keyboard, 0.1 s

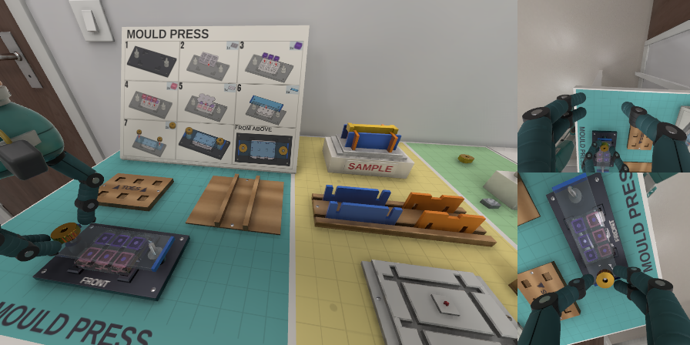R -241 192 159, 0 100 0, -42 0 -91, 27, tips 0 -22 145, 12 21 147, -12 22 146. L -428 102 174, 0 100 0, 15 0 99, 50, tips 0 34 146, 12 -33 146, -12 -32 146. Base. Head -12 34. Camera 241, 0 57 82, 100 0 0

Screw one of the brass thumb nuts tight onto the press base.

R> q13 x1
